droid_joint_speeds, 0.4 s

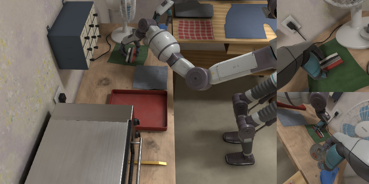R joints 85 79 -64 115 75 -51 11, 661 -380 934, 0 -1 -100, 89 45 0, 47, tips 21 24 153, 30 92 155, 6 92 155. L joints 81 -1 -54 71 15 -82 48, 862 -185 845, -1 0 -100, -100 6 1, 52, tips 21 -21 153, 29 -93 155, 6 -94 154. Torso joints 435. Base. Camera 677 1075 1855, 8 -67 -74, -100 -7 -4

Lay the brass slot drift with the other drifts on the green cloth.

[0.00, 0.00, 0.00, 0.00, 0.00, 0.00, 0.00, 0.61, 0.000, 0.000, 0.000, 0.000, 0.000, 0.000, 0.000, 0.000, 0.000, 0.00, 0.00, 0.00, 0.00, 0.00, 0.00, 0.00, 0.47, 0.001, 0.007, 0.000, 0.000, -0.010, 0.000, 0.000, -0.010, 0.000, 0.000, 0.000, 0.000, 0.000]
